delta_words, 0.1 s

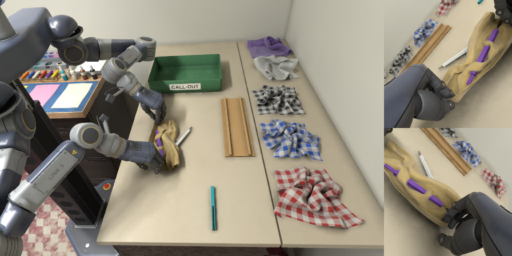R -180 618 472, 8 100 2, 97 -8 24, 16, tips 15 31 125, 21 63 125, 4 62 125, -13 63 122, -27 65 109. L -176 608 682, 9 100 2, -95 8 31, 0, tips 13 -43 124, 21 -50 126, 5 -50 127, -12 -47 121, -28 -49 109. Base. Camera 641, -5 70 72, 100 7 0

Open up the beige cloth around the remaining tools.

R up 2 open 2t500499500i500501501m500501501r500500500l500501500 L right 0t507464479i497522488m500513492r500499500l500499500
